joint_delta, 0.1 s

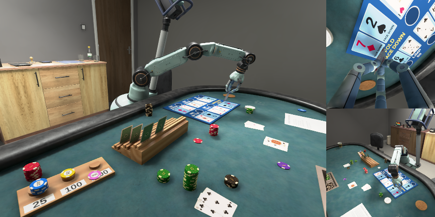R joints -36 45 45 4 93 -139, 457 384 855, -30 2 -96, -95 7 30, 1, tips 0 -8 147, 7 5 147, -7 5 147. Torso joints 94. Base. Camera 774 -858 1148, -55 76 -35, 80 60 5

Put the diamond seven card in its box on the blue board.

R500501505500494499501t500499500i501501500m499501500 B500500500
